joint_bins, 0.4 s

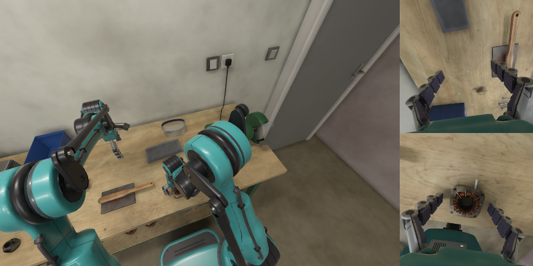R joints -23 29 162 0 90 24, 380 -30 22, 0 0 -100, -1 -100 0, 106. L joints 2 34 116 0 90 -88, 622 198 175, 0 0 -100, -100 -7 1, 110. Torso joints 213. Camera 48 -25 837, 61 -22 -76, -33 -94 0

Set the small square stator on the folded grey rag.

128 129 128 128 128 128 124 128 128 128 128 128 128 241 128
